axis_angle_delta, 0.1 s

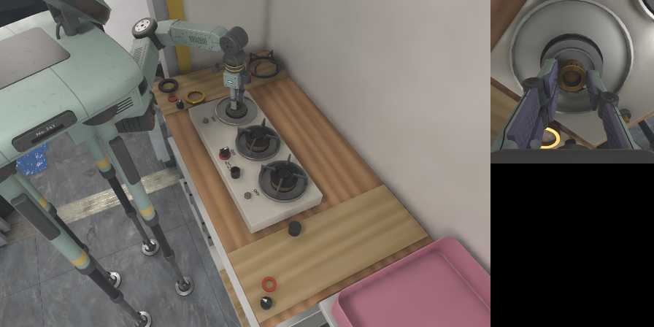R 578 -77 916, 0 0 -100, -90 -43 0, 31. Base. Camera -59 -781 1763, 43 44 -79, 71 -70 -1

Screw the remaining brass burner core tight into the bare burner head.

position: 0.0 0.0 0.0; gripper: 4.1
